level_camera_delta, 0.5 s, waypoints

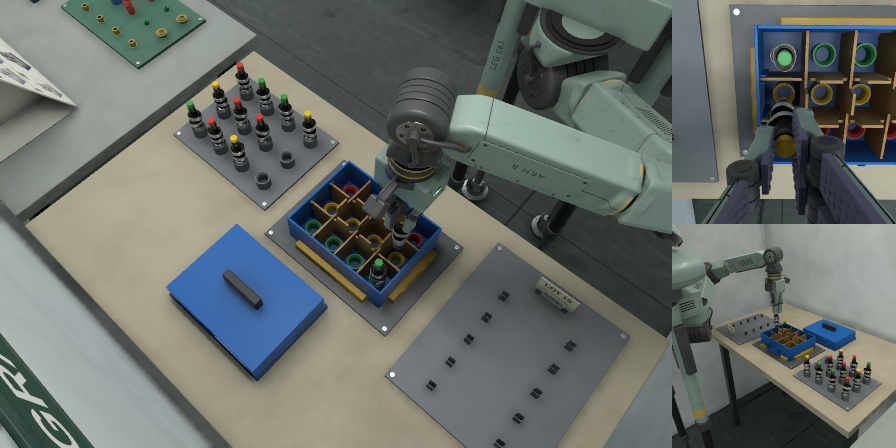R 84 717 394, 0 100 0, -74 0 67, 11. Base. Camera 890, -2 88 47, 100 2 0

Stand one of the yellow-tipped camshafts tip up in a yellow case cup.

R500547500500500500489 B500500500
